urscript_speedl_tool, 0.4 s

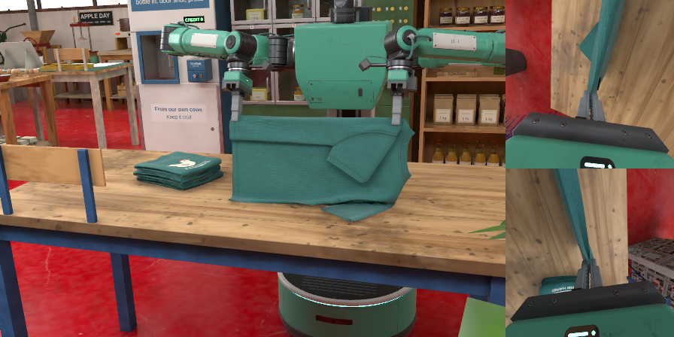R -61 303 1522, -11 94 -33, -31 -35 -89, 4. L 356 303 1382, -12 94 -32, 31 35 89, 4. Base. Camera 532, -1 29 96, 100 5 0

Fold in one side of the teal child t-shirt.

speedl(in_tool([0.000, -0.126, 0.033, -0.03, -0.01, 0.00]), a=5) # right
rq_move(253) # right
speedl(in_tool([-0.003, 0.125, 0.032, 0.03, -0.01, 0.00]), a=5) # left
rq_move(252) # left
set_base([0.000, 0.000, 0.000])
